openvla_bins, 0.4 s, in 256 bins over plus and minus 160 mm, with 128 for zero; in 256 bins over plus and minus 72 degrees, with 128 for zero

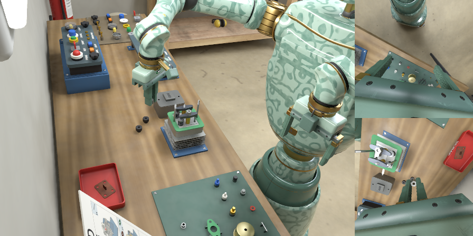R -79 -55 911, -7 75 65, -55 52 -65, 13. L 323 70 787, -7 75 65, 59 56 -58, 110. Base. Camera 740, 6 -76 -65

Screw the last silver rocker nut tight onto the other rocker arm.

183 111 145 133 67 75 0 128 128 128 128 128 128 255 128 128 128
